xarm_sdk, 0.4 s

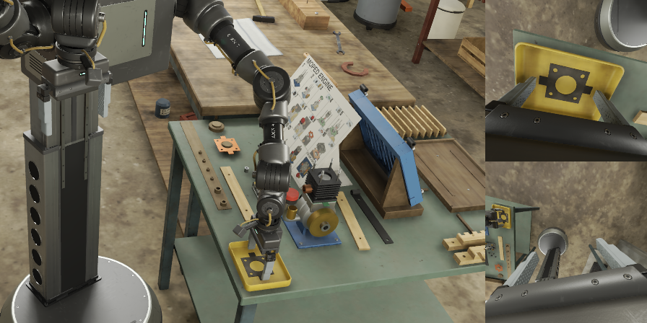R 477 -353 1390, 0 0 -100, 0 -100 0, 110. L 586 160 827, 0 0 -100, -89 45 0, 110. Base. Camera 1392 -956 2086, -52 63 -57, 69 71 15
right.set_servo_cartesian([477.4, -352.6, 1390.4, -179.9, 0.0, 0.0])
right.set_gripper_position(850)
left.set_servo_cartesian([586.2, 159.6, 827.1, -180.0, 0.1, -116.6])
left.set_gripper_position(850)
base.move(0.0, 0.0, 0.0)

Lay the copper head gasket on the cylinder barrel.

right.set_servo_cartesian([477.0, -352.0, 1390.8, -180.0, 0.0, 0.0])
left.set_servo_cartesian([559.5, 178.5, 886.5, -180.0, 0.1, -116.7])
base.move(0.1, 0.0, 0.0)
